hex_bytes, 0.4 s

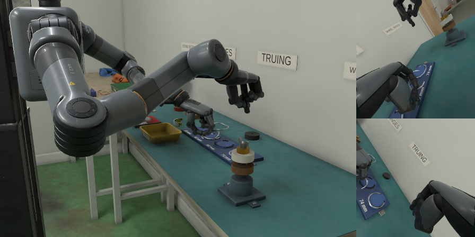R 194 236 916, 34 94 8, 66 -29 69, 0, tips 23 44 81, 24 48 124, 6 44 75, -13 40 67. L 89 376 1101, 23 97 -7, -90 24 36, 0, tips 17 -37 107, 24 -51 109, 6 -44 69, -13 -41 62. Camera 433, 0 27 96, 100 1 0

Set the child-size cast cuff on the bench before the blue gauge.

800800800800800800FFF800800800800800800800800800800800800A8AA557F061B8318B3FFF800800800800800800800800800800800800
